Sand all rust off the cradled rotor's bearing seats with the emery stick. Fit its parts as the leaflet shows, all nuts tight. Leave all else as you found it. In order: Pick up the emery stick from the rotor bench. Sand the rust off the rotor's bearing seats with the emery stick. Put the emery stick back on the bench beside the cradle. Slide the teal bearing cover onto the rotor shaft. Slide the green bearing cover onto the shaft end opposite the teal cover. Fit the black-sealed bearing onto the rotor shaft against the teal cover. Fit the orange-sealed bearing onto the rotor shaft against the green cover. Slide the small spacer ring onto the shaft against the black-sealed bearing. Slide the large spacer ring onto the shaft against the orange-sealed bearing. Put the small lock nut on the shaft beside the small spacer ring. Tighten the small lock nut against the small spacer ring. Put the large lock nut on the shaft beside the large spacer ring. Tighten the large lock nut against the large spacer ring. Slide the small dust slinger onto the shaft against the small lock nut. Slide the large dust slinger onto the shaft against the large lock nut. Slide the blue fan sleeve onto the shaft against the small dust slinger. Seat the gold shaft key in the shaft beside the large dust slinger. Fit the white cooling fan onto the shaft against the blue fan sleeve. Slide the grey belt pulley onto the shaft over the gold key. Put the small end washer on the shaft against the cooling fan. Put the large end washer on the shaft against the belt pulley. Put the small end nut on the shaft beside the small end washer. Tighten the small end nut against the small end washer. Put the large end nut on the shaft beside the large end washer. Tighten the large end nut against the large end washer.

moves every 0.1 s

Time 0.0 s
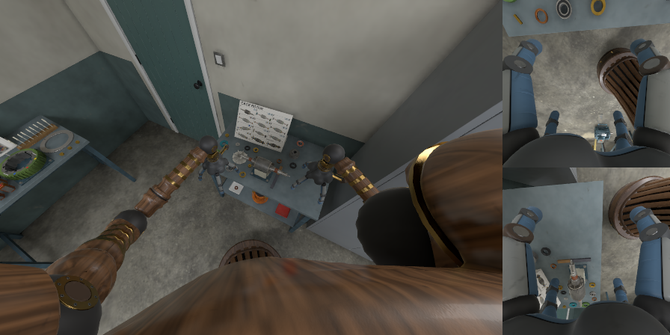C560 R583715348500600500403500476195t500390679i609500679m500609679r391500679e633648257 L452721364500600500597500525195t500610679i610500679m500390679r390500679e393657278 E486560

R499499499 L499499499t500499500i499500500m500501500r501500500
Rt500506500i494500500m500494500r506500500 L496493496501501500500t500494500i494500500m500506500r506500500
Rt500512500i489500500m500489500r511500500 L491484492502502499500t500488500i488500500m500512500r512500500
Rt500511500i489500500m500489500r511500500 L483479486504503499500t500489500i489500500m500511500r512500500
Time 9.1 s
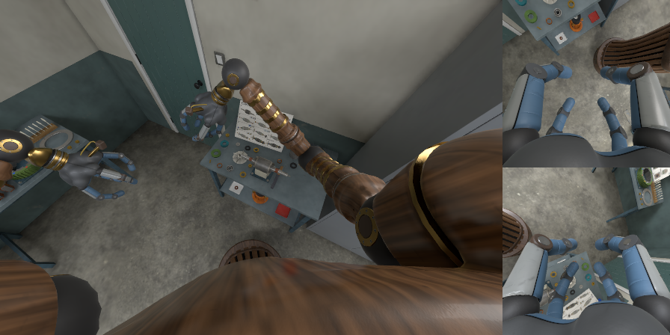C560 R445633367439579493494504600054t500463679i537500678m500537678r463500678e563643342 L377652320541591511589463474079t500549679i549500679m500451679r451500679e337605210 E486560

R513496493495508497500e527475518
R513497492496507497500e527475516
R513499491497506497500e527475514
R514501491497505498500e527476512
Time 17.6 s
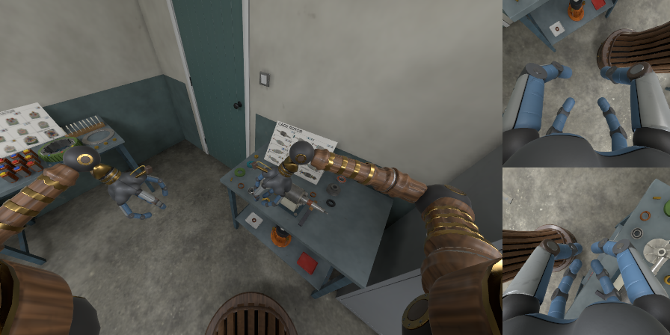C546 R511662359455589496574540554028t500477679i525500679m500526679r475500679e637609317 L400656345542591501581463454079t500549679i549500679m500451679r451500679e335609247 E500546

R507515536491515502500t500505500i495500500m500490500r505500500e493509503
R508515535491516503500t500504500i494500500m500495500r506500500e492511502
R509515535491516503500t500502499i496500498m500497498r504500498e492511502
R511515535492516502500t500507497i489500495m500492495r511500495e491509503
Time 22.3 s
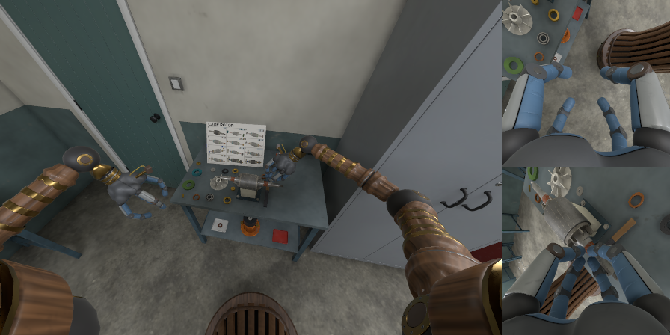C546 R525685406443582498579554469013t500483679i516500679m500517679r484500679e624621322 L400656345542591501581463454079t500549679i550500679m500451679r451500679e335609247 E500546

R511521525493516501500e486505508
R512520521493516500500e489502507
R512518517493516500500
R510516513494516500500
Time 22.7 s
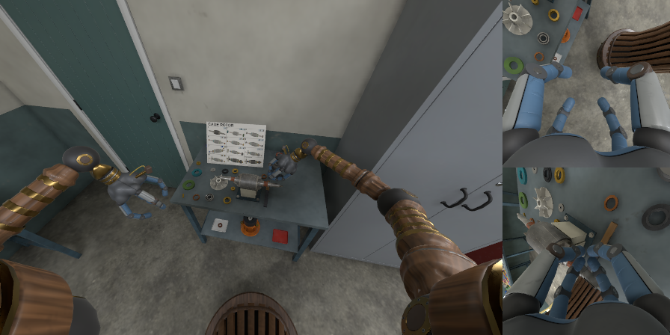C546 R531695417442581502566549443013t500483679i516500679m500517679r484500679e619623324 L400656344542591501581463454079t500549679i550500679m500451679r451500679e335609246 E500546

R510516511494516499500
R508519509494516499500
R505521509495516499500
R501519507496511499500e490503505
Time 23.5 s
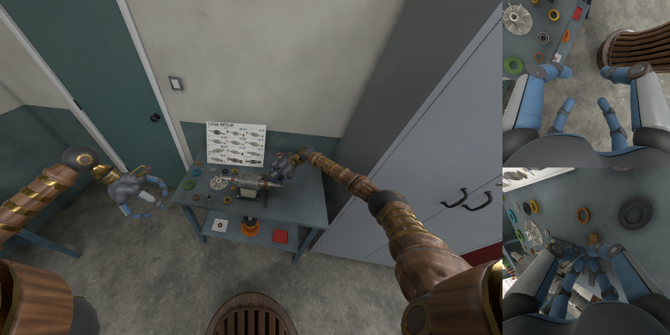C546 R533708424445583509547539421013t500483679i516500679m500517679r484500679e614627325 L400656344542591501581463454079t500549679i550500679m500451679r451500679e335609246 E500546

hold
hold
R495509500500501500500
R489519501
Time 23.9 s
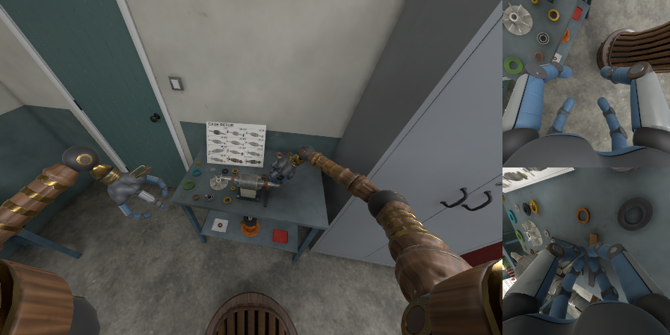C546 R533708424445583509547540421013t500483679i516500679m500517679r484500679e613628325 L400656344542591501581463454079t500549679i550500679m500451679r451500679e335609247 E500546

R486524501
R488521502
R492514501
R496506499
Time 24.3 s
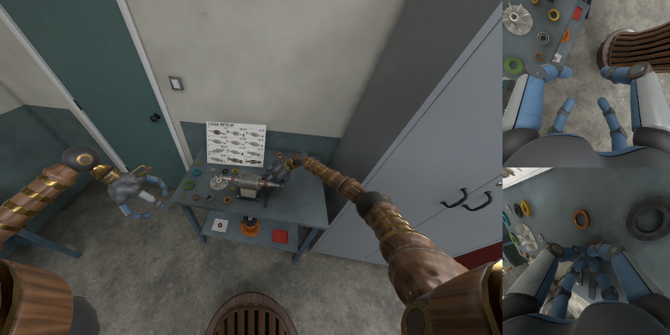C546 R527719425445583509546539421013t500483679i516499678m500516678r484500679e606631327 L400656344542591501581463454079t500549679i550500679m500451679r451500679e336609246 E500546

hold
hold
R501501499i502501501
Rm501502501
Ri503502501m501503502
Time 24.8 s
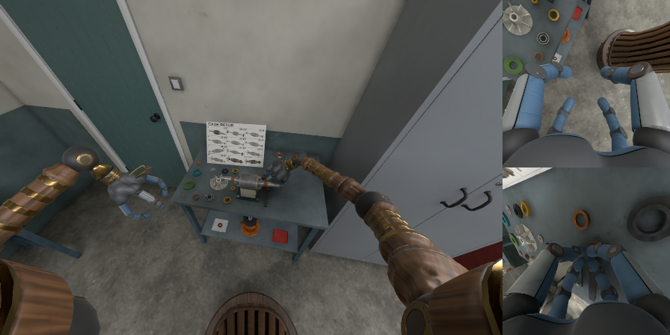C546 R526719426445583509546539421012t500483679i515499678m499515678r484500679e606631327 L400656345542591501581463454079t500549679i550500679m500451679r451500679e335609247 E500546

hold
R502501499m502504502
R511500499i504502502e501498500
R520500498500501500500e507498497
R526500498500502500500m502505502e509499495
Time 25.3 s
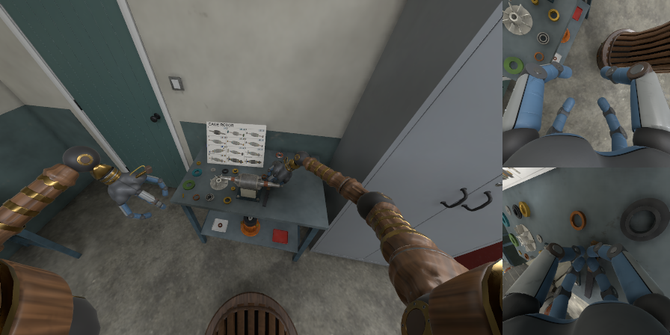C546 R529719426445583509546539421012t500483679i515500678m499515678r484500679e608631326 L400656345542591501581463454079t500549679i550500679m500451679r451500679e336609247 E500546

R526501498500502500500m502505502e508500495
R526501498500502500500i505502503e508500496
R526501498
R526501499500501500500m503505503
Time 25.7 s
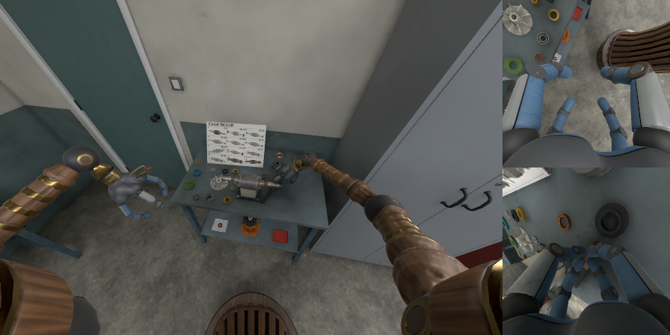C546 R540719426445583511543540419013t500483679i515500678m499516678r484500679e613631323 L400656345542591501581463454079t500549679i550500679m500451679r451500679e335609247 E500546

R526501499500502500500
R526501498m503505503
R527501498500502499500i506502503
R526501498e506497498
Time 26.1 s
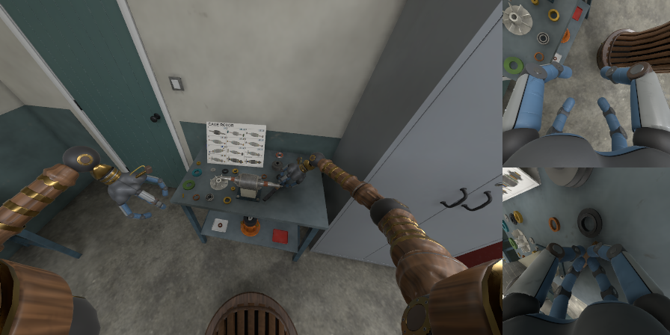C546 R551719426445583513541540418013t500483679i516500679m499516679r484500679e617632320 L400656345542591501581463454079t500549679i550500679m500451679r451500679e335609247 E500546

R526502498500502500500e507496498
R526502499m503506502e505498498
R525501498500501499500i506502502
R516499498499501499500
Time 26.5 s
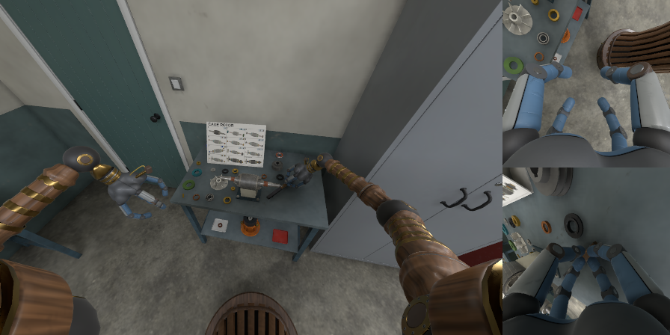C546 R560719426445583514540540417014t500483679i516500679m500517679r484500679e621631318 L400656345542591501581463454079t500549679i550500679m500451679r451500679e335609247 E500546

R507496498m499500500
R506489498500500500500m498496499
R510484496501500500500t500497500i507501502m498499499r497500500
R515484493505499499500t500492500i507499499m499505499r491500500
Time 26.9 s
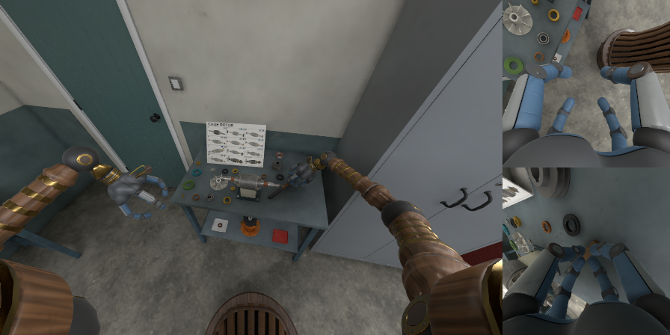C546 R563716425446583514539540417016t500483679i521502681m501519680r484500679e624629316 L400656344542591501581463454079t500549679i550500679m500451679r451500679e335609246 E500546

R519488489510498497500t500487500i509498498m500512499r486500500
R522493487514497496500t500484500i512499499m500516500r483500501e525505469
R521497487516497495500t500488500i511499499m500513500r487500500
R520500487517497494500t500493500i507500500
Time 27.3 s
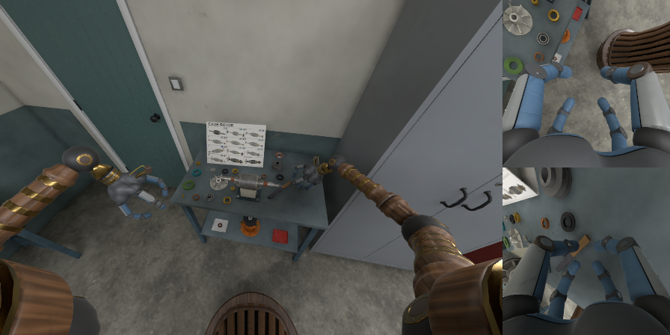C546 R573712421450582529545552428047t500466679i534500679m500533679r467500679e635632302 L400656344542591501581463454079t500549679i550500679m500451679r451500679e335609247 E500546

R519501487517497494500m500504500
R519501487517497494500
R519503487517497493500
R519503487517497492500e507512465
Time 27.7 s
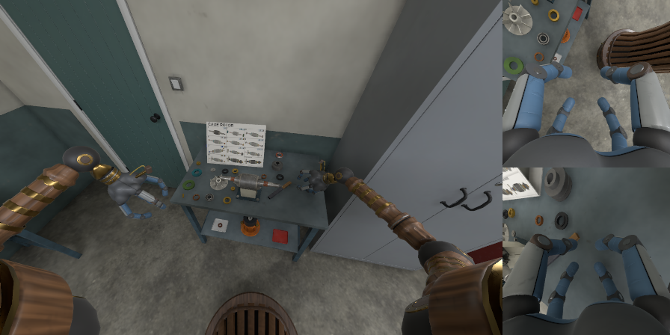C546 R581712417457577547554564445054t500463679i537500679m500537679r464500678e640639285 L400656345542591501581463454079t500549679i550500679m500451679r451500679e335609247 E500546

R518503487516497492500e506511467
R517503487515498492500e502513467
R515503487515498490500e499514467
R513501487515498489500
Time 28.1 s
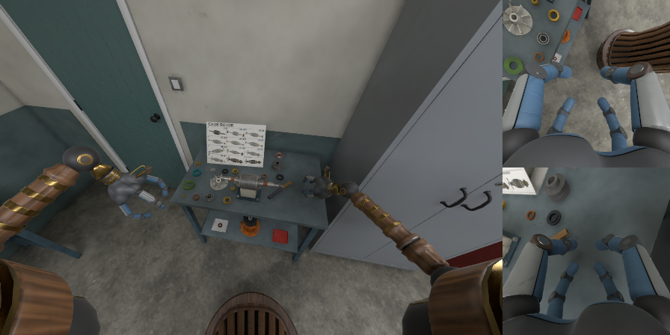C546 R588714413463570561563567461054t500463679i537500679m500537679r464500678e642644269 L400656345542591501581463454079t500549679i550500679m500451679r451500679e335609247 E500546

R510501488513499489500
R506500493507500493500
R502500497502500497500
hold
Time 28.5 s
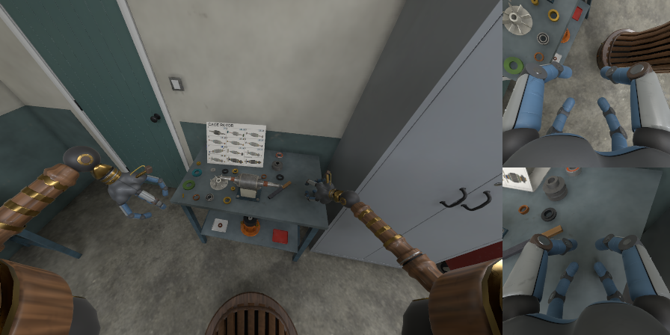C546 R592714410471564571572563473054t500463679i537500679m500537679r464500678e640649261 L400656345542591501581463454079t500549679i550500679m500451679r451500679e335609248 E500546

hold
R502498494504501494500
R502497489508502487500
R499496487508502483500e473528475
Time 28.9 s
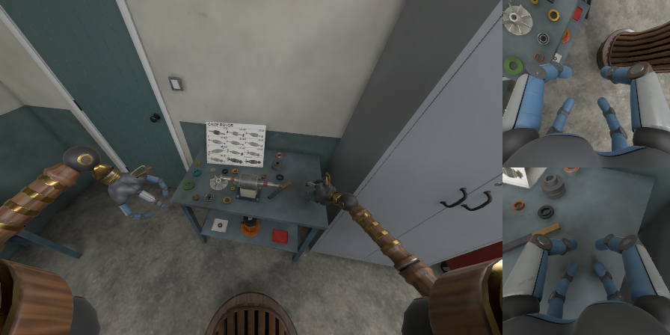C546 R592713408477562575578558475054t500463679i537500679m500537679r464500678e636654255 L400656345542591501581463454079t500549679i550500679m500451679r451500679e335609247 E500546

R496494488505503482500e470527481
R492493490502505482500e465527488
R488492492500506482500e463526496
R483491494498507482500e463524504
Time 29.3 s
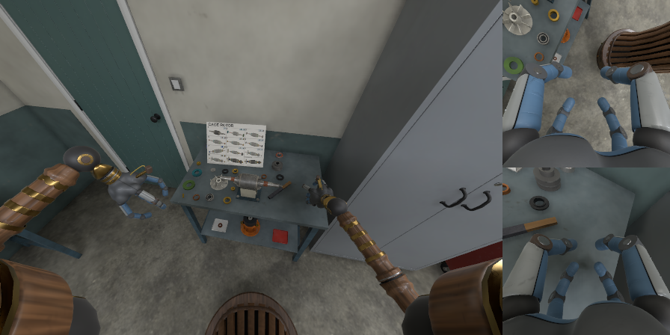C546 R591711404495562579588540474054t500463679i537500679m500537679r464500678e623664249 L400656345542591501581463454079t500549679i550500679m500451679r451500679e335609248 E500546

R481490495496508483500
R478488496494509484500
R477488498492510486500
R480490502492509491500
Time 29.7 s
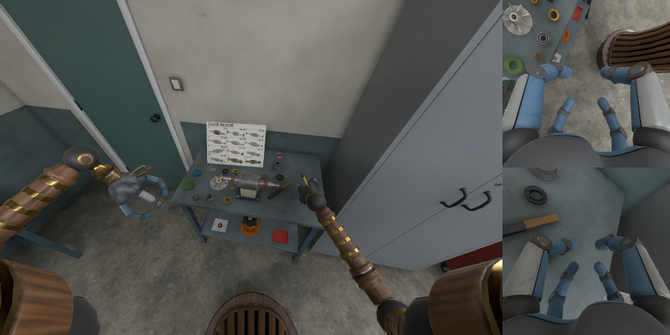C546 R582706402522566572591513461054t500463679i537500679m500537679r464500678e608672257 L400656345542591501581463454079t500549679i550500679m500451679r451500679e335609248 E500546

R485494503493508496500e462512524
R488496503493507499500e465509522
R488497502493506500500e473505524
R489497504493506502500e487498529
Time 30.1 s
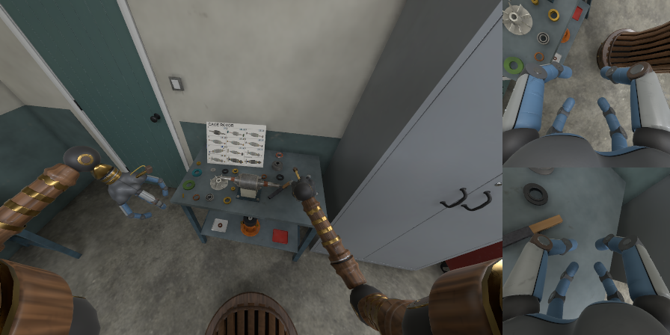C546 R576704404531573562587505451054t500463679i537500679m500537679r464500678e594676266 L400656345542591501581463454079t500549679i550500679m500451679r451500679e336609247 E500546

R490498506493507504500
R491497509493507505500
R492498511492507507500
R492498513490508510500
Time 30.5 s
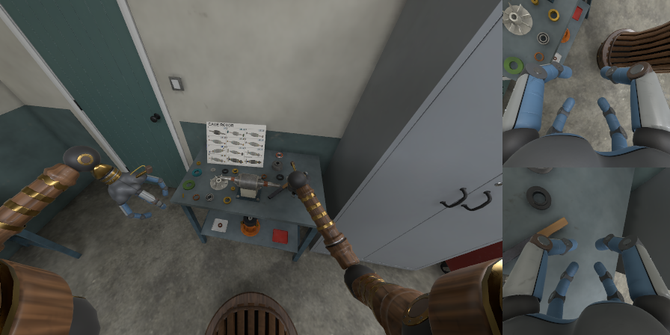C546 R572704407531581549581505441054t500463679i537500679m500537679r464500678e595671281 L400656345542591501581463454079t500549679i550500679m500451679r451500679e335609247 E500546

R493498514489508512500
R494499515490508513500
R495500515490509513500
R495500515489509512500
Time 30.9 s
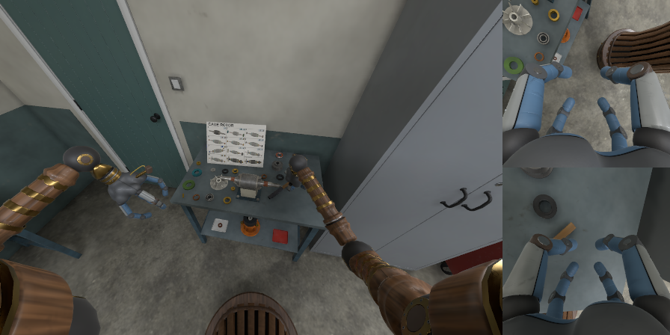C546 R568704413521593531571508430054t500463679i537500679m500537679r464500678e595663298 L400656345542591501581463454079t500549679i550500679m500451679r451500679e335609247 E500546

R495500514489509512500e499475537
R495502514489510511500
R496504515489510511500
R495506515488509511500
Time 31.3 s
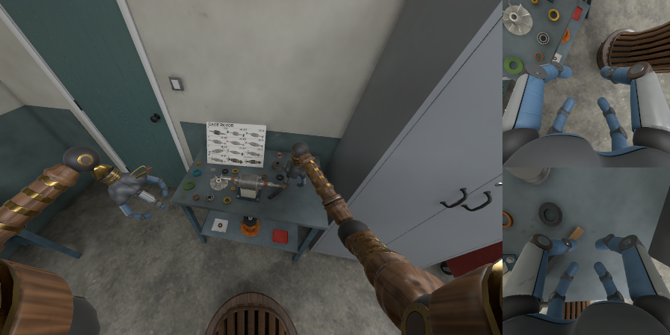C546 R565706419508599512558504419054t500463679i537500679m500537679r464500678e593653313 L400656345542591501581463454079t500549679i550500679m500451679r451500679e335609247 E500546

R496507511490508508500
R497509507494505505500
R499507503498503503500
hold
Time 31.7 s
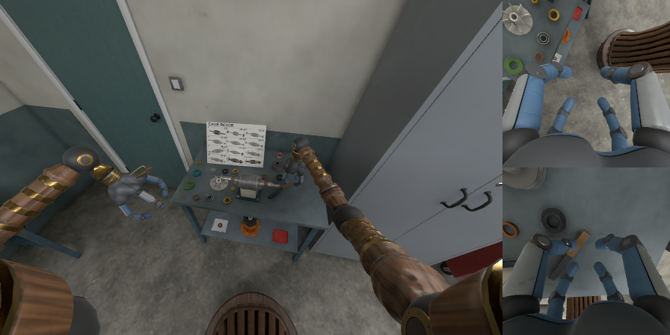C546 R563710422501600500551499414054t500463679i537500679m500537679r464500678e589646321 L400657344542591501581463454079t500549679i550500679m500451679r451500679e336609246 E500546

hold
hold
R501500499
hold
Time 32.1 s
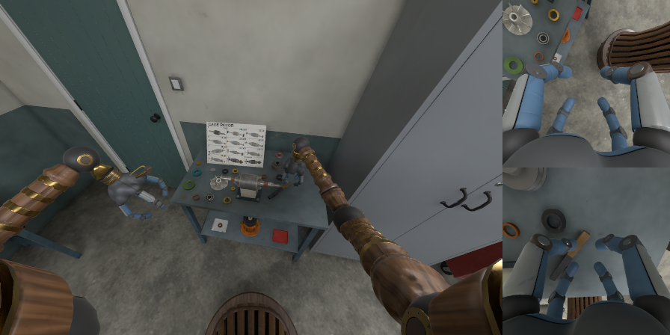C546 R563710423500600500551500414054t500463679i537500679m500537679r464500678e589647321 L400656344542591501581463454079t500549679i550500679m500451679r451500679e335609247 E500546

hold
hold
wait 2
R502499498
hold
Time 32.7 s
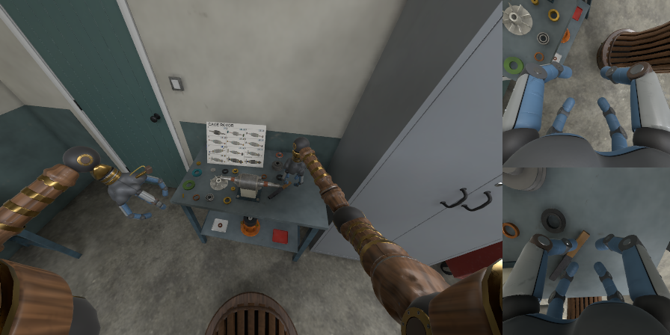C546 R563710422500600500551500414054t500463679i537500679m500537679r464500678e589647321 L400656344542591501581463454079t500549679i550500679m500451679r451500679e336609246 E500546

hold
R499490505501500503500
R496480513504500506500
R492474524507500510500
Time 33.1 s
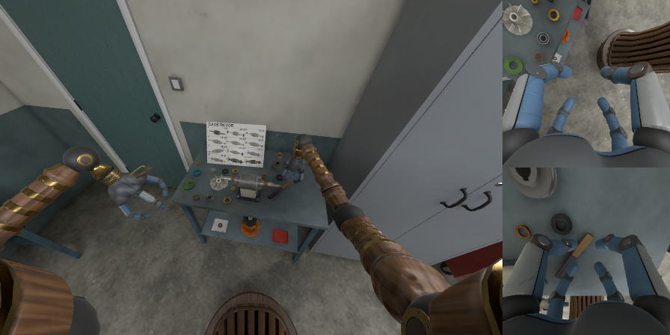C546 R562705427494600504550507414054t500463679i537500679m500537679r464500678e590646322 L400656344542591501581463454079t500549679i550500679m500451679r451500679e336609246 E500546

R490473531509500514500e502486513
R489473534510500516500e502486513
R489474535510501516500e500486512
R488476535510501516500
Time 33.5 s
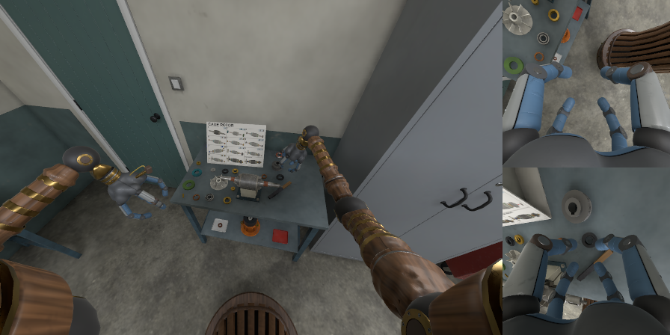C546 R556695441475595515547526416054t500463679i537500679m500537679r464500678e590640327 L400656344542591501581463454079t500549679i550500679m500451679r451500679e335609246 E500546

R489477535511501516500
R488478534511501517500
R488478535511501517500
R488479535511501516500
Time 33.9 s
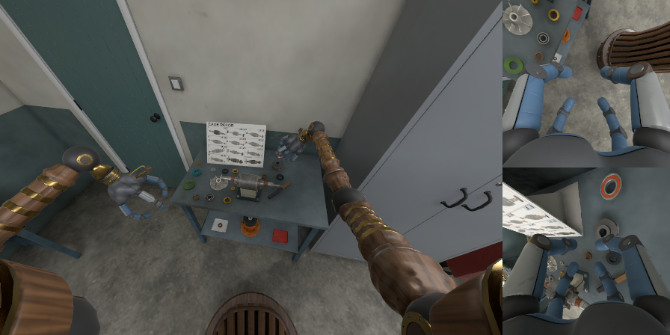C546 R548684459450582530535551421054t500463679i537500679m500537679r464500678e587634332 L400656344542591501581463454079t500549679i550500679m500451679r451500679e335609246 E500546

R489480534512501515500
R488480534513501515500
R488480533514502514500
R489480531515503511500
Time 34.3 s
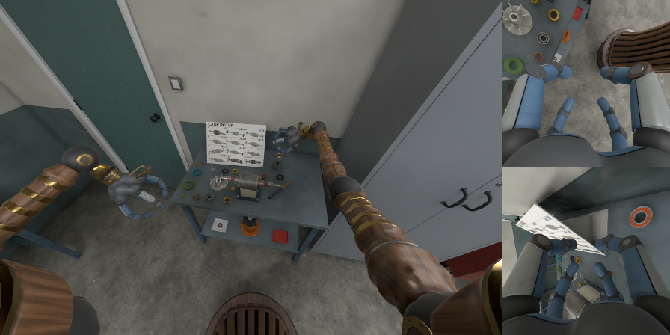C546 R542674475436563544522570432054t500463679i537500679m500537679r464500678e583626339 L400656344542591501581463454079t500549679i550500679m500451679r451500679e335609246 E500546

R489481528516503509500
R489483524517504507500
R491485520518505504500
R492488514518506501500
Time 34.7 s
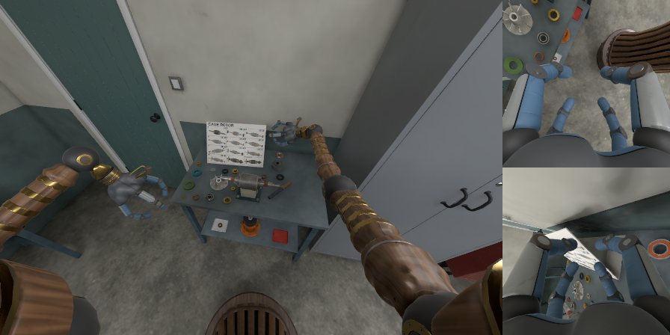C546 R537667486434544560512586450054t500463679i537500679m500537679r464500678e578625340 L400656344542591501581463454079t500549679i550500679m500451679r451500679e336609246 E500546

R494489510518507498500e494525486
R496492505518508496500
R498494501517508494500
R499496497516508493500
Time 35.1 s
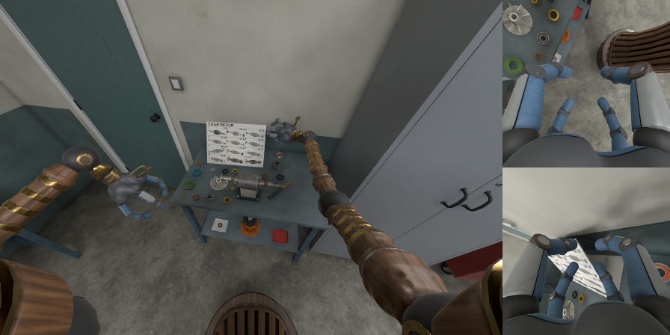C546 R535663490444532576515595472054t500463679i537500679m500537679r464500678e576638332 L400656344542591501581463454079t500549679i550500679m500451679r451500679e335609246 E500546

R499497495515508492500
R499499493515509492500
R499499493513508492500
R499499494508505494500
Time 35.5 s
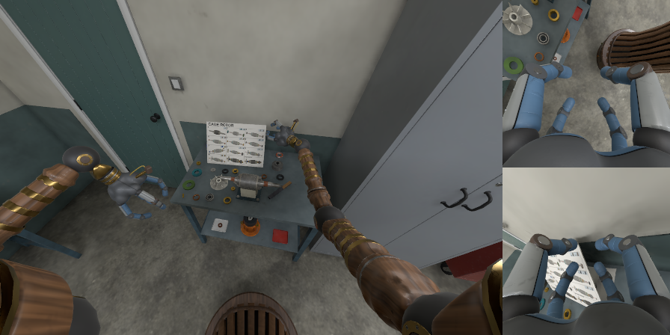C546 R535662488455523586523596487054t500463679i537500679m500537679r464500678e573649323 L400656344542591501581463454079t500549679i550500679m500451679r451500679e336609246 E500546

hold
R501500498
hold
hold
